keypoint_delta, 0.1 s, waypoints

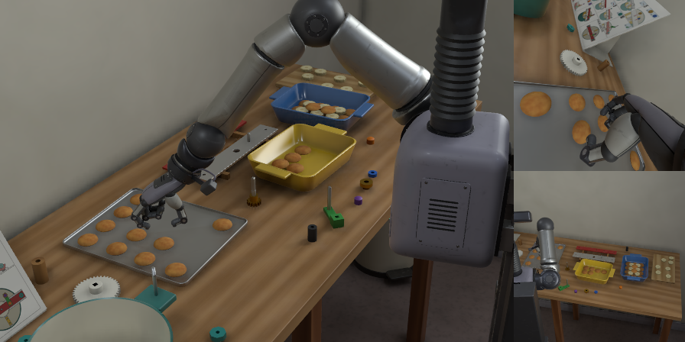R -205 778 1160, 0 100 0, -99 0 -11, 25, tips 13 14 90, 14 65 92, 6 37 62, -8 34 55. Base. Camera 822, -1 49 87, 100 3 0

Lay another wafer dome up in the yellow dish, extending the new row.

R500503500505499500496499499t500497501i500502500m500500500r500500500 B500500500
